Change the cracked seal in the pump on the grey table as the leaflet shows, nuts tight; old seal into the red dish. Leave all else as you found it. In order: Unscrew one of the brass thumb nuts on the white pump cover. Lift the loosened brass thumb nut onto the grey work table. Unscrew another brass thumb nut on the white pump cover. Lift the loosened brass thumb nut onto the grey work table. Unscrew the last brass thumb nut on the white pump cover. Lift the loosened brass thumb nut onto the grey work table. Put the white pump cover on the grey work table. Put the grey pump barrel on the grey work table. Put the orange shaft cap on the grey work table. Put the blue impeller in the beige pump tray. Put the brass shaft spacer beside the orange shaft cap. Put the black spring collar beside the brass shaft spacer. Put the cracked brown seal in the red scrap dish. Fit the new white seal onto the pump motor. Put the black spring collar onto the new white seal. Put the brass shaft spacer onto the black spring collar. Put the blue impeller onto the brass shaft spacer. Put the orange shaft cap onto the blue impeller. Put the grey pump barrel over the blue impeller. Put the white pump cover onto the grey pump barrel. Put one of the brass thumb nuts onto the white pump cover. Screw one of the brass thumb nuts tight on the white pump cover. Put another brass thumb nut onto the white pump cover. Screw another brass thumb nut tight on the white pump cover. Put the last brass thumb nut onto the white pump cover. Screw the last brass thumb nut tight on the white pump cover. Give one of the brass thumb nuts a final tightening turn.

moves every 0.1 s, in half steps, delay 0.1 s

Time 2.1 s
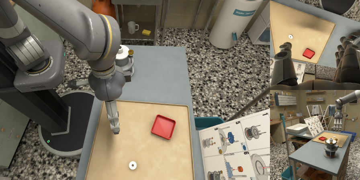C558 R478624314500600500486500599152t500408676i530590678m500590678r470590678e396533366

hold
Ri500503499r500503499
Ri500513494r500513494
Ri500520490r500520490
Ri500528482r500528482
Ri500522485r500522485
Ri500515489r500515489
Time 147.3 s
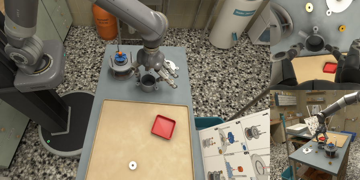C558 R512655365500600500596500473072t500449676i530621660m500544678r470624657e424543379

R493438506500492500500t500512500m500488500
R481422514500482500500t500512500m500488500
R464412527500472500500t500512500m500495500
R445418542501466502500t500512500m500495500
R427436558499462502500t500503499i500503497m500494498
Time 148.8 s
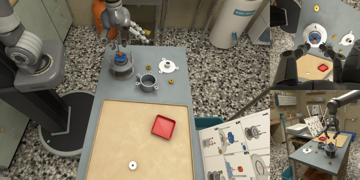C558 R478629391500600500597500525028t500473676i530624657m500524678r470624658e384530385

R499502498
hold
hold
hold
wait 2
R500518500
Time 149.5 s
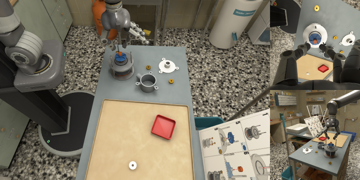C558 R478629391500600500597500525028t500473676i530624657m500524678r470624658e384530385

R500534500
R501542502
R501540502
R500530500
R500516500
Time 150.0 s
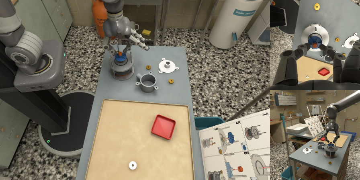C558 R478639391499600500597500525028t500473676i530624657m500524678r470624658e388530385

R500508500
hold
hold
R499500498
hold
R500500500
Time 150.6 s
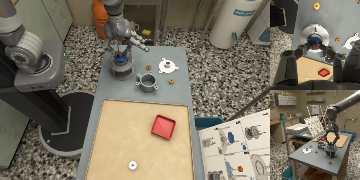C558 R478640391500600500597500525028t500473676i530624657m500524678r470624658e389530385

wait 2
Rt500505500m500495500
hold
Rt500505500
Rt500505500m500495500
Rt500505500m500495500
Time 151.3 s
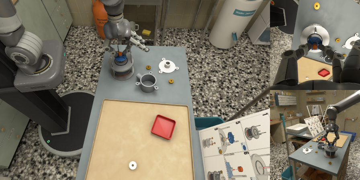C558 R478640391500600500597500525020t500477676i530624657m500520678r470624658e389530385

Rt500505500m500495500
Rt500501500m500499500
Rt500515494i500498501m500478490r500499501
Rt500529485i500495504m500458474r500495504
Rt500539476i500492507m500446459r500491507
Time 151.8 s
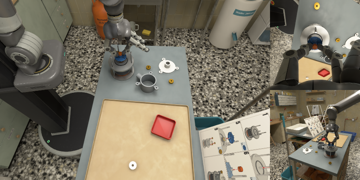C558 R478641391500600500597500525012t500481676i530622659m500516678r470624658e389530385

R500496500i500493506m500447461r500492507
R500492500t500538477i500494504m500447461r500492506
R500486500i500495504r500492506
R500488500t500536479i500495503r500492505
R500490500i500494504m500446460r500492505
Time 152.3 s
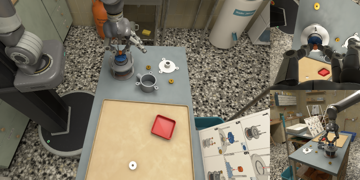C558 R478639391500600500597500525009t500483674i530610669m500516677r470610669e388530385

R500488500r500493504
R500486500i500495503r500493504
R500484500
R500478500r500495502
R500468500
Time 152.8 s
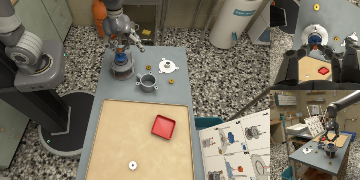C558 R478634391500600500597500525009t500483674i530603673m500516677r470600674e386530385

R504458507i500498501r500496501
R510448522r500496502
R521454546
R532476572
R541508588i500498501
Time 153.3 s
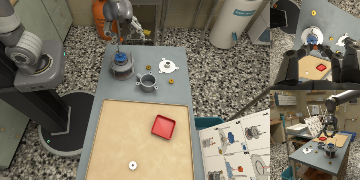C558 R482623401500600500597500525009t500483674i530602674m500516677r470595676e388530386

R544538594
R539568583
R530596562
R519610540
R511614524
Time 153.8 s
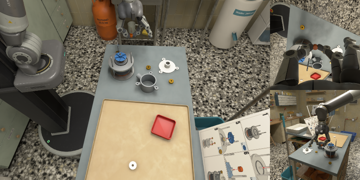C558 R491640419499600499597501525009t500483674i530600674m500516677r470595676e404534390

R504606513
R502592506501502498500
R501576502
R498560499
R499542498
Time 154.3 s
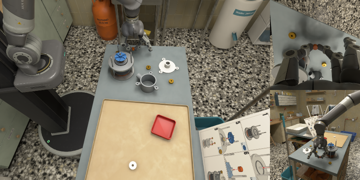C558 R493667423499600500597501524009t500483674i530600674m500516677r470595677e418540394

R499524498
R500512500
R500506500
hold
R499502498
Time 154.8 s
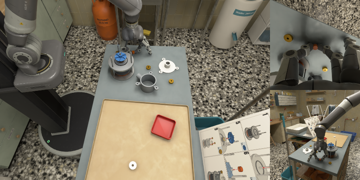C558 R493671423500600500597500524009t500483674i530600674m500516677r470595677e420541394

hold
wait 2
Rt500519492m500468484
Rt500501500m500499500
Rt500498500m500501500
Rt500498500m500502500
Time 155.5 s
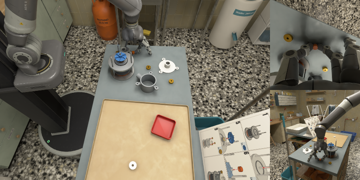C558 R493671422500600500597500524012t500482675i530600674m500517678r470595677e420541394

Rt500497499m500502499
Rt500497499m500503499
Rm500503500
Rt500498500i500503498m500503500r500504498
R500490500t500498501i500512493m500502501r500515492
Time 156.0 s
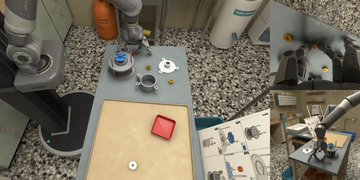C558 R493671422500600500597500524019t500478674i530600674m500520677r470595676e420541394

R500476500m500502501
R500466500t500498501i500514491r500516490
R500462500t500498501i500510493m500501500r500514490
R500466500i500508494m500501500r500513490
R498476501i500505495r500510492
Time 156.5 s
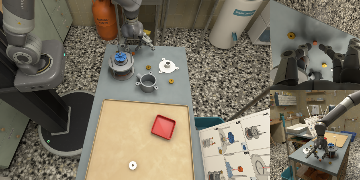C558 R493665422500600500597500524023t500476675i530616665m500523678r470614666e417539393

R500488500i500505496r500506495
Rt500499500i500506495
R500500500r500502498
hold
hold
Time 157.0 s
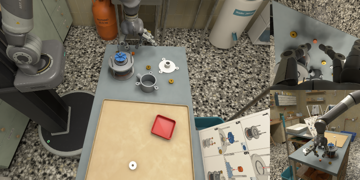C558 R492661422500600500597500524026t500475676i530624658m500523678r470624657e415538393

Rt500496502m500504502
Rt500480506m500519505
Rt500456506i500501499m500543505
Rt500442500m500557500
Rt500453496m500549495
hold
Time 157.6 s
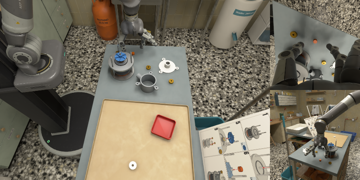C558 R492661422500600500597500524099t500440683i530624658m500562684r470624657e415538393

Rt500483495
Ri500502498
Rt500495498
R500490500t500507499m500492500
R500472500t500511500i500502498m500488500
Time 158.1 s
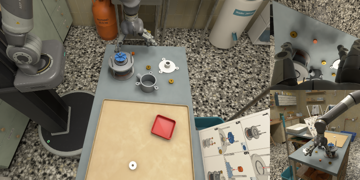C558 R492661422500600500597500524152t500408676i530623659m500590678r470624657e415538393

R499448496t500510499i500502498m500489499
R498426492t500509499m500490499
R490410478t500508499m500489499
R480400456t500507500m500488500
R471406431t500507500m500488500
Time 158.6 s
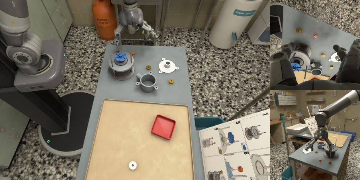C558 R491642419500600500597500524124t500424676i530622659m500571678r470624657e402533390

R462428413t500507500m500487500
R461452409t500507499m500487500
R463468417499498502500t500508499m500487500
R468488430t500508500m500487498
R477508448t500509500m500488492
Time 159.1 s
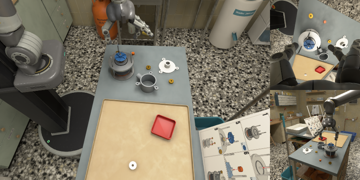C558 R482627398501600501597499525098t500433676i530622659m500554678r470624657e387530386

R487518468t500510500m500488487
R494518487t500510500m500488485
R499512496t500510500m500489490
R500506500t500510499m500489495
R500504500t500512492m500491498
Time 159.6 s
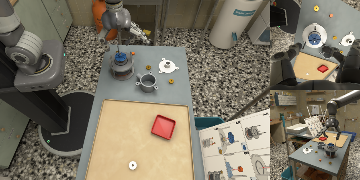C558 R479630391500600500597500525065t500445676i530622659m500533662r470624657e385530385

Rt500512487
Rt500512484
Rt500512488
Rt500509493
Rt500507498
